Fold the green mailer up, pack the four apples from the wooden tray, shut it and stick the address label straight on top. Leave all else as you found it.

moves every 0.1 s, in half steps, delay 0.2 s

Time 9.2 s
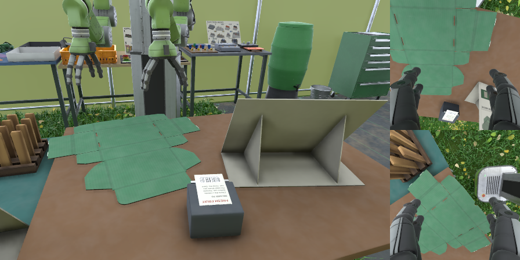C526 R403564493499600492510508599126t518426647i518574647m482574647r482426647e393535566 L476562469506599488591500542126t518574647i518426647m482426647r482574647e482529547

R546490500498474500500
R520496503498488498500
hold
hold
hold
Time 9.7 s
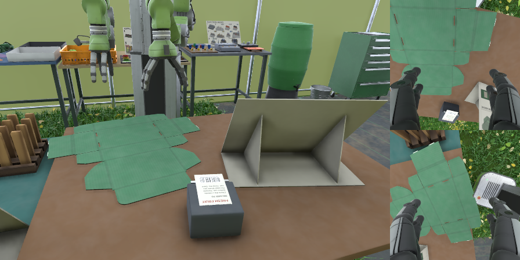C526 R415562492501599490488510599126t518426647i518574647m482574647r482426647e396535564 L476562469506599488591500542126t518574647i518426647m482426647r482574647e482529547

hold
hold
R498498504
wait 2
R500498502
hold
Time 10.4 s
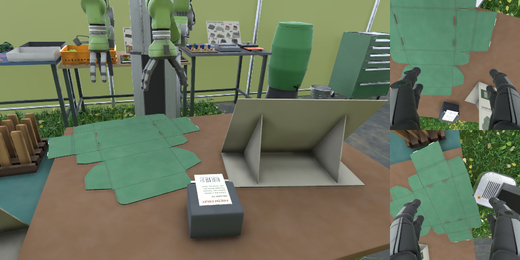C526 R414562492502599490488510599126t518426647i518574647m482574647r482426647e396535565 L476562469506599488591500542126t518574647i518426647m482426647r482574647e482529547

R500502502 L500502502
R500512502e500510500 L500512502e500514500
R500528502e500526500 L500528502e500530500
R500544502e500542500 L500542502e500542500
R500550502e500550500 L500550502e500548500
R500548502e500550498 L500548502e500548500
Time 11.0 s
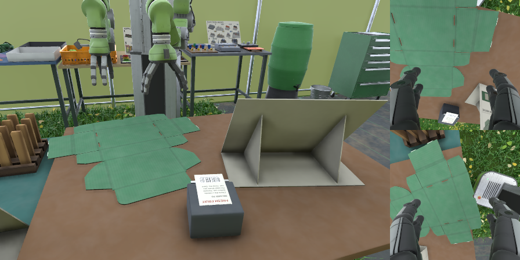C526 R414568492502599490488510599126t518426647i518574647m482574647r482426647e396540565 L476568469506599488591500543126t518574647i518426647m482426647r482574647e482534547

R500546502e500548498 L500548502e500550500
R500544502e500546498 L500544502e500548500
R499544504e500546498 L500544502e500546500
R500544502e500544498 L500542502e500544500
R500540502e500542498 L500540502e500542500
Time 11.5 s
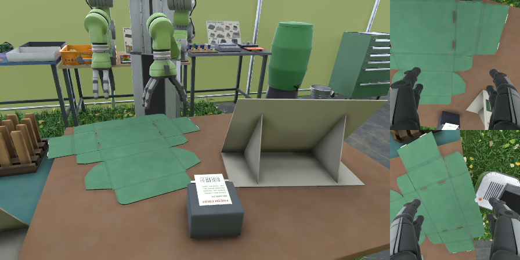C526 R415580492502599490488510599126t518426647i518574647m482574647r482426647e396553565 L476580469506599488591500542126t518574647i518426647m482426647r482574647e482547548

R500528502e502532496 L500528502e499536496
R500512502e502518496 L500512502e499522496
Re501506496 Le500508498
hold
hold
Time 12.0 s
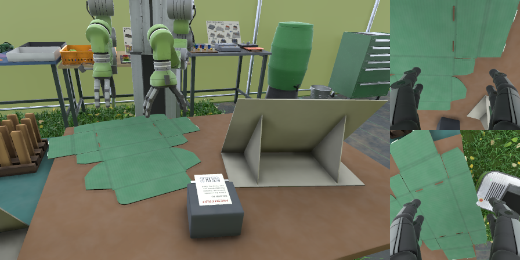C526 R415587492502599490488510599126t518426647i518574647m482574647r482426647e396560565 L476587469506599488591500542126t518574647i518426647m482426647r482574647e482554547

hold
R498532502t500502500i500498500m500498500r500502500e499516508 L452514512
R498560504t500508500i500492500m500492500r500508500 L405530520
R498548504t500512500i500488500m500488500r500512500 L380538525
Rt500511500i500489500m500489500r500511500 L388532524
R500502502t500508499i500489499m500489499r500511499 L429522517
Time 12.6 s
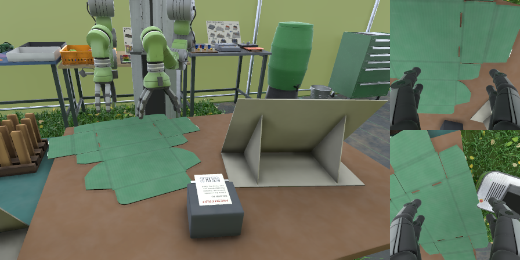C526 R414594492501600490488510599121t518431647i518568647m482568647r482432647e395564566 L464591471506599488590500543126t518574647i518426647m482426647r482574647e479556549

Rt500506500i500489500m500489500r500511500 L473508507
Rt500505500i500489500m500489500r500511500
Rt500506500i500488500m500488500r500512500
Rt500507500i500489496m500489496r500512496
Rt500508500i500489492m500489492r500511492
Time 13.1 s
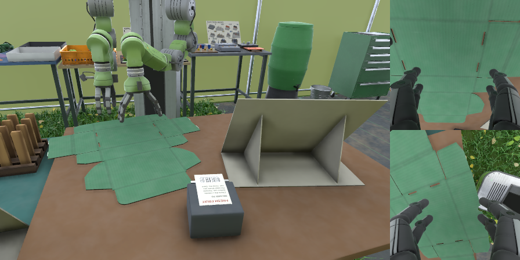C526 R414595492502599490488510599089t518445647i518549647m482549647r482451647e395565566 L452595474506599488590500543126t518574647i518426647m482426647r482574647e476556549

Rt500509500i500488486m500488486r500512486
R500498502t500509497i500488487m500488487r500511487
Rt500509493i500491491m500491491r500509491
Rt500509489i500496496m500496496r500504496
Rt500512487i500498499m500498499r500502499
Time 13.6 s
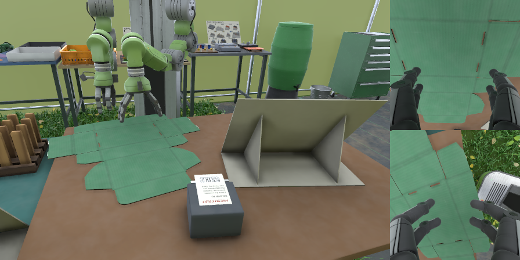C526 R414595492502599490488510599056t518459644i518530631m482530631r482469631e395565566 L452595474506599488591500542126t518574647i518426647m482426647r482574647e476557549

Rt500510493i500498500m500498500r500502500
Rt500508501i500489497m500489497r500511497
Rt500496503i500499500m500499500r500501500
Rt500499497i500502501m500502501r500498501
Rt500500495
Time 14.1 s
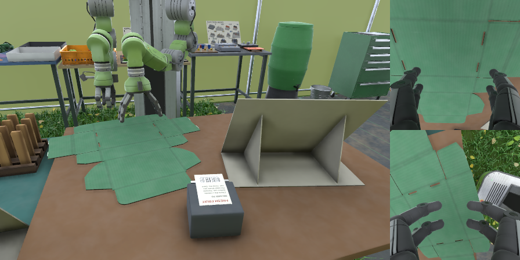C526 R414595492502599490488510599037t518471635i518524629m482524629r482476629e395565566 L452595474506599488591500542126t518574647i518426647m482426647r482574647e476557549

Rt500501497i500501500m500501500r500499500
Rt500505499i500490496m500490496r500510496 L499524504
Rt500498500i500501500m500501500r500499500 L497578506
Rt500502498i500500499m500500499r500501500 L497606506
Rt500500499i500506502m500506502r500494502 L499586504
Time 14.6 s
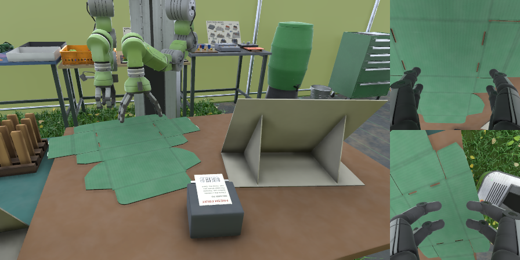C526 R414595492502599490488510599036t518472632i518523629m482523629r482477629e395565566 L452598474506599488590500543126t518574647i518426647m482426647r482574647e477560550

L500548500
L500518502
L499506504498500500500
hold
hold
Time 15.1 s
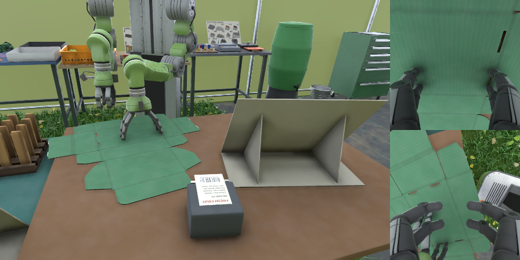C526 R414595492502599490488510599040t518472630i518528631m482528631r482472631e395565566 L451613474506599488591500542126t518575646i518426646m482426647r482574647e477565552

L500508502
L500514502
L502518502t500498501
L501524504
L506528499500502498500t500497501
L520530486500508498500
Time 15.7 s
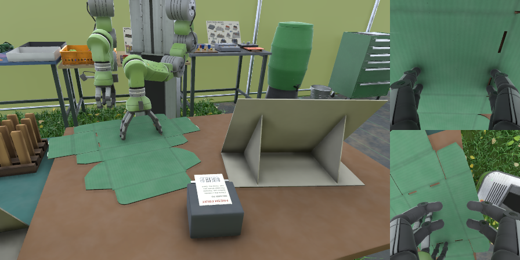C526 R414595492502599490488511599040t518472630i518528631m482528631r482472631e395565566 L451613474505599487591501542126t518576646i518426647m482426647r482574647e477565551

L531532476500512498500t500495502
L538532469500514500500t498496502
L540532469498516500500t497495502i500503501
L542532469498516500500i500504502
L542532469496516499500
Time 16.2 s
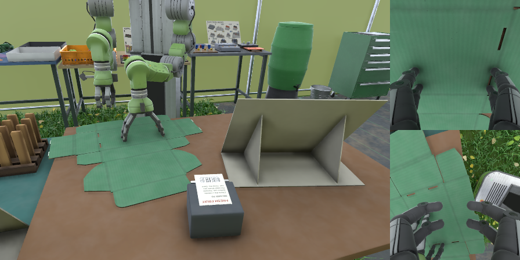C526 R414595493502599489488511599040t518472630i518528631m482528631r482472631e395565566 L455614469505599488593500536126t522575646i518423645m482426647r482574647e477564547

L540532469496516501500t496496502i500506503
L540532471496516501500i500507503
L540534471498516502500t495497502i500508504
L540534471498518502500t495497502i500509504
L544534467496518503500t493499501i500510504
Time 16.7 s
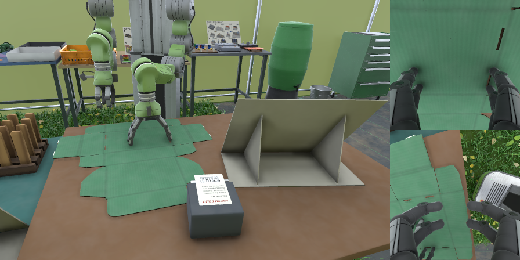C526 R414595493502599489488511599040t518472630i518528631m482528631r482472631e395565566 L464614460505599488597498524126t522572647i518421645m482426647r482574647e479564541

L542532467496516503500t494495502i500515506
L542532469496516503500t495493503i500518507
L535532476496514503500t496491504i500521508m500502501
L524532487t497490504i500523508
Lt498488504i500525509m500503501
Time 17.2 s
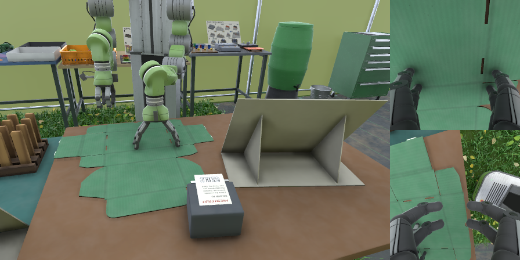C526 R414595493502599489488511599040t518472630i518528631m482528631r482472631e395565566 L471614453503599487599498512126t517579645i518416642m482424646r482574647e481563536

Lt498488504i500527509
L510532499499504504500t499487504i500528509m500503501
L510532499t499486505i500530510m500503501
Lt499485505i500531510
L501516508498500502500t498485505i500532510
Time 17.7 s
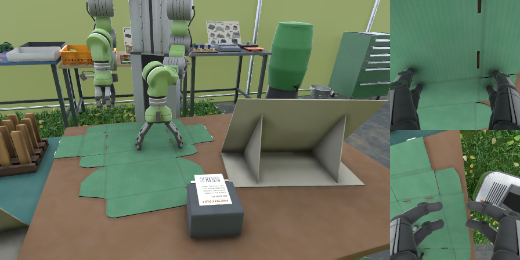C526 R414595493502599489488511599040t518472630i518528631m482528631r482472631e395565566 L472614452503599487599499511126t518578645i518419643m482426646r482574647e481563535

L483484522500492502500t498484505i500533510
L463470538500484502500t500485505i500533509m500499500
L449482554498478500500t501498501
L449502554498480500500t502508498i500490498
L472520533498488500500t502511497i500478495
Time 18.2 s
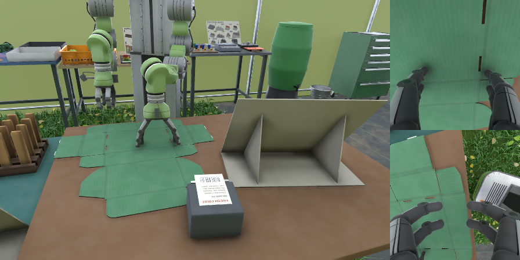C526 R415595491502599490488510599040t518472630i518528631m482528631r482472631e395565566 L466611458503599487598500522095t516563650i518451653m482427647r482574647e480563541

L491522511i500475494
Lt501504498i500480493
L500514500i500485494
Li500490495
hold
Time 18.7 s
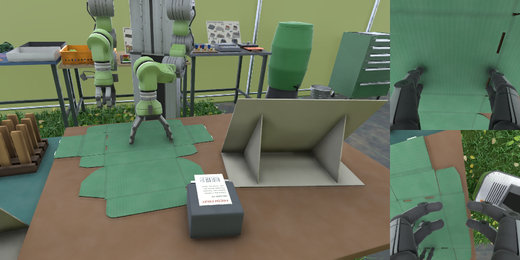C526 R414595492502599490488510599040t518472630i518528631m482528631r482472631e395564566 L462613462503599486596501527126t519574647i518426647m482426647r482574647e479564544

L501506504i500498499
L502512502
L502518502i500502501
L502522502t499497501i500503502
L508528499499504504500t499497502i500505502
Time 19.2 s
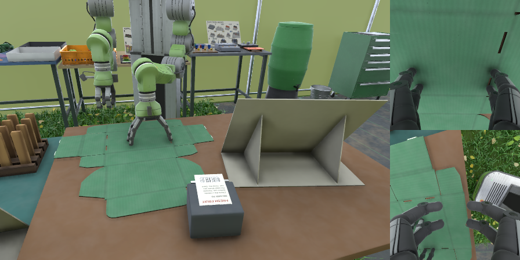C526 R414595492502599490488511599040t518472630i518528631m482528631r482472631e395564566 L462614462505599486596499527126t519576645i518419643m482426647r482574647e478564544

L519530490501508504500t499496502i500506503
L529532481500512502500i500508504
L536532474500514502500t497497502i500510504
L542534471499516504500t497498502i500512505
R507502493502500502500 L546536470497518506500t495501501i500514506
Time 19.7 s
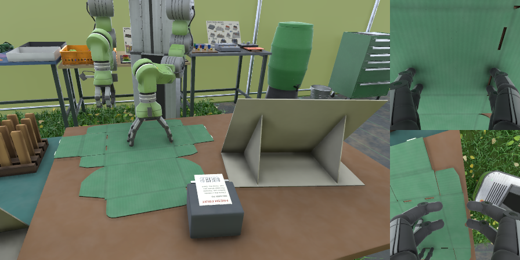C526 R413595493502599489488511599040t518472630i518528631m482528631r482472631e395565566 L464614460505599487597498523126t522572647i518418643m482426647r482574647e479563541

L544538471497518506500t496502500i500514506
L542538473497518506500t494504499i500515506
L537538477497518506500t493505499i500516506
L528538483t492507498i500517506
Lt491507498i500518507
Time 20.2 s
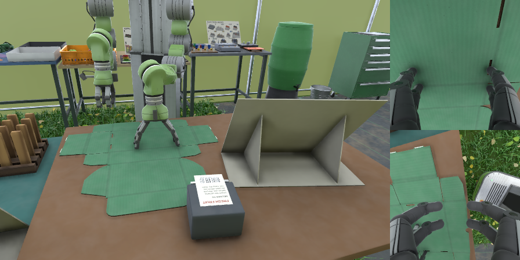C526 R414595493501599489488511599040t518472630i518528631m482528631r482472631e396564566 L471614454504599488599497513126t523569648i518420644m482426647r482574647e481562535

Lt491507497i500518506
Lt492507497i500518506
Lt492507497i500518506
L508520501498504502500t491507497i500518506
L502486516498500500500i500519506
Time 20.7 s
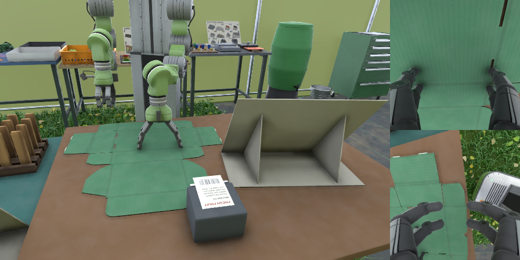C526 R414595493501599489488511599040t518472630i518528631m482528631r482472631e396564566 L472614453502599488599499512126t520572647i518423645m482426647r482574647e481562535

L494470531498496500500t493507498i500518506
L486484549496494499500t501501500
L486504551496494499500t505496502i500493498
L492518533t506495502i500486496
L497518510t504497501
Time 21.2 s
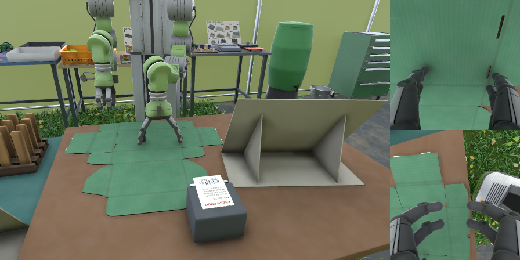C526 R415595491501600490488510599040t518472630i518528631m482528631r482472631e396564566 L471611460502599487599500517121t513578645i518441651m482426647r482574647e481564544

L500514500i500491497
Li500495498
Li500496498
Li500496498
L500510502t500499500
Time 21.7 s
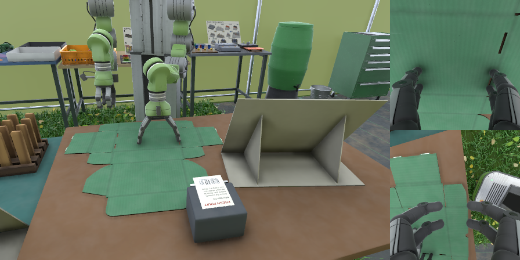C526 R414595492501599490488510599040t518472630i518528631m482528631r482472631e396564566 L470613462502599487598500517126t518575646i518427647m482426647r482574647e481564545

L500514502
L500520502
L500524502t500498501
L500526502
Lt500497502i500500501
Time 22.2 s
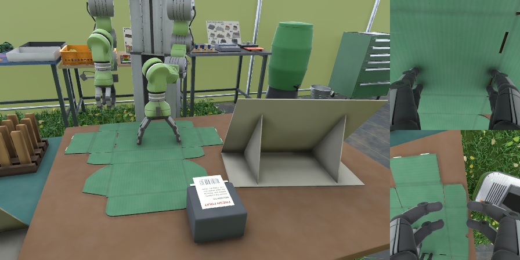C526 R414595492501599490488510599040t518472630i518528631m482528631r482472631e396564566 L470614462503599486598500518126t518576646i518424646m482426647r482574647e481564545

hold
Lt500496502i500501501
L502528502
R518510504e503498508 Lt500495502
R554532517500498500500e510504519 L501532504i500502501
R585548527500496500500
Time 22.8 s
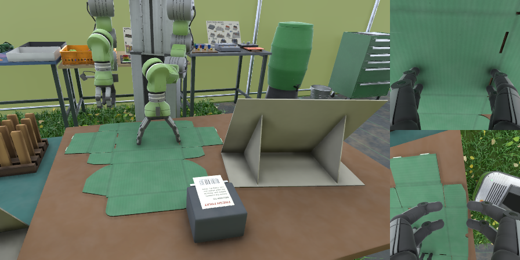C526 R414595493501599490488510599040t518472630i518528631m482528631r482472631e396564567 L470614462503599487598500517126t519576646i518424646m482426647r482574647e481564544

R595554532500494500500 Lt499494502i500503501
R589552529
R579552526500496498500 Li500504501
R562548520 Lt499494502
R539546511500498498500 Lt500493502i500505502
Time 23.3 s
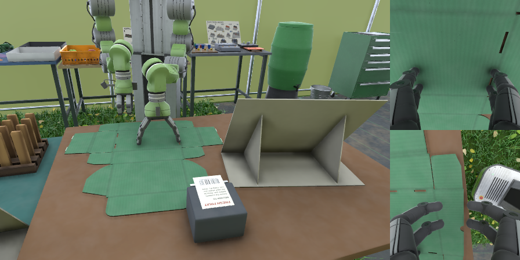C526 R435607500501599490485510598040t518472630i518528631m482528631r482472631e400568571 L470614462503599487598500517126t519575646i518424646m482426647r482574647e481564544

R518540500
R507534493 L502532502i500506503
R501522492 Lt500492503
R501510494 L499534504i500507503
R501504496 Li500508504
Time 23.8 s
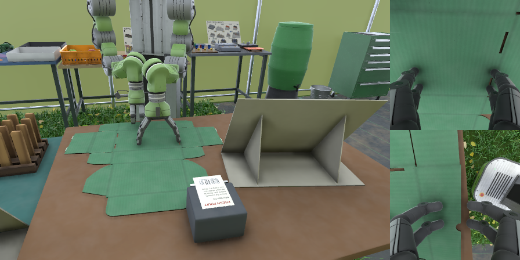C526 R443618502502599490483510598040t518472630i518528631m482528631r482472631e401571571 L470614462503599487598500517126t519575646i518423645m482426647r482574647e481564544

Lt499491504
Li500509504
R499504496
R499504492 Lt499490504
R502506488498500500500 L502534502i500509503
R502506486 Li500510503
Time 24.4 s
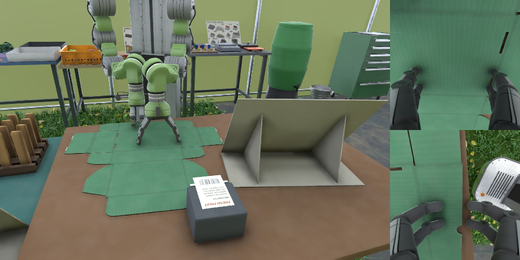C526 R443618501502599490484511598041t518472630i518528630m482528630r482472631e402571571 L470614462503599487598500518126t518576646i518424646m482426647r482574647e481564544

R501506490494500499500 Lt499489504
R501502492486500498500 Li500511504
R501500494480500497500
R501498496478500497500
R501498496478500497500 Lt500488504i500512505
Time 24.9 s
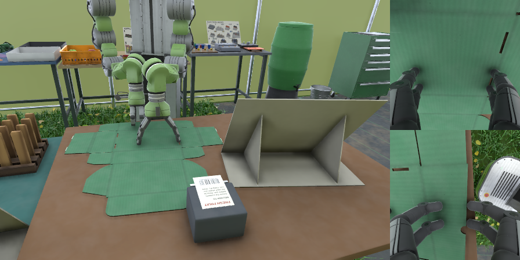C526 R443617499504598479484521596041t518472630i518528630m482528630r482472631e400573573 L470614462503599487598500518126t518575646i518424646m482426647r482574647e481564544

R501496496476500495500i500501501m500501501 Lt500488503
R501496494476500495500 Li500513505
R501496494474500495500i500500501 Lt500488503
R501494494478500497500 Lt499487504i500514505
R501492490484500498500m500498500 Li500515505
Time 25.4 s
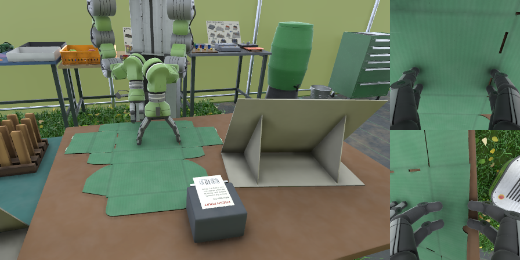C526 R443615499507591460485541590043t518472630i518530631m482530631r482472631e395576582 L470614462503599487598500518126t518575646i518424646m482426647r482574647e481564544

R502488488490500499500i500497500 L500536502
R502482488m500496499 Li500516505
R502476486496500499500i500494499m500494499 Lt500486505
R503470480i500493498m500493499 Li500516505
R503466476i500492498m500492498 L502536502t500485505i500517505
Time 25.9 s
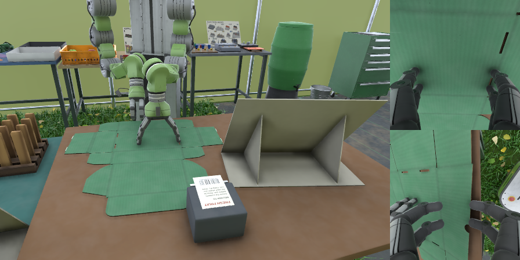C526 R443611498507589454485546587045t518472630i518533632m482533632r482472631e394577585 L470614462502599487598500518126t518576646i518424646m482426647r482574647e481564544

R504464470i500491497m500491498
R507466465i500490497m500490497 Lt500484505i500517505
R507470461i500488497m500488497
R507480463i500488497m500488497 Li500518506
L502538502t501483505
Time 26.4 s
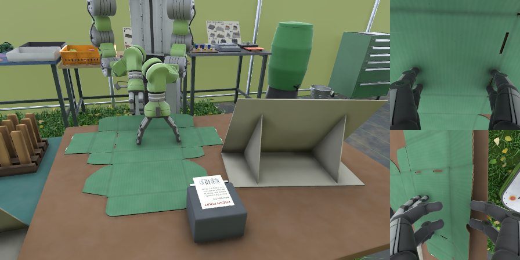C526 R444602494508588454485547587042t518472630i518530630m482530629r482472631e397574580 L470614462503599486598500518126t518576646i518424646m482426647r482574647e481564544

Rm500493500 Li500519506
hold
Ri500499502m500499503 Lt500482505
Ri500501503m500501503 Li500520506
Ri500502504m500502504
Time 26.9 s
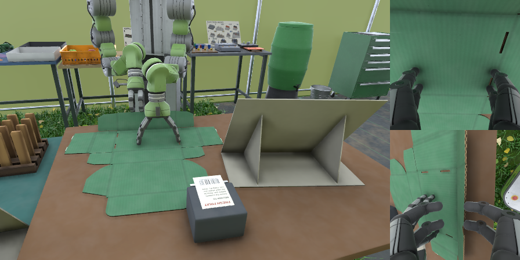C526 R444601492508588454485547587034t518472630i518522627m482522627r482472631e398574578 L470614462503599486598500518126t518576646i518424646m482426647r482574647e481564544

R500510502506500501500i500504504m500503504 Li500521507
R496514530516500502500i500505504m500504505 Lt500481506
R492528547524502503500i500504503m500504503 Li500522507
R492554549530500506500i500503500m500503500
R494568531528500506500 Lt500481505i500523507
R499562504520500503500 L501536504
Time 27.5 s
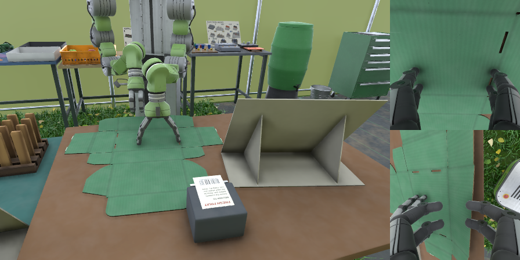C526 R443605500506593464485536592039t518472630i518527632m482527632r482472631e397573580 L470614462503599487598500517126t519575646i518424646m482426647r482574647e481564544

R505542478512500502500 Li500524507
R507520459m500500499
R508502453 Lt499481505i500525507
R508484453
R506470456 Li500526507
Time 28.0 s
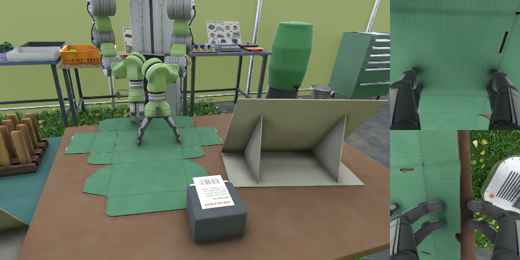C526 R444616498504597476484524596041t518472630i518529631m482528631r482472631e400573574 L470614462503599487598500517126t519575646i518424646m482426647r482574647e481564544

R503458460 Lt499480506
R497452457501500496500 Li500527507
R486458448501500490500
R476466438502500484500
R470476432503500480500i500496498m500496499 Li500528507
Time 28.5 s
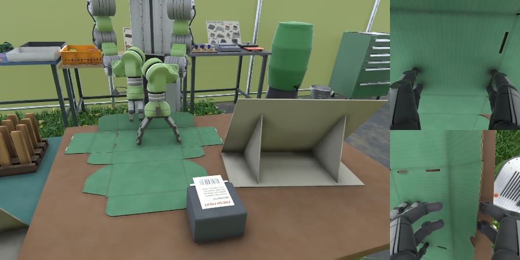C526 R444607488506597476484524596043t518472630i518531632m482531631r482472631e404568565 L470614462503599487598500518126t518575646i518424646m482426647r482574647e481564544

R471490430503500480500m500495499
R474506432505500480500i500495498m500494499
R480518439504500484500i500495498 Li500529507
R488524448i500494498m500496499 Lt500480506
R497530459498500498500i500493498m500500499
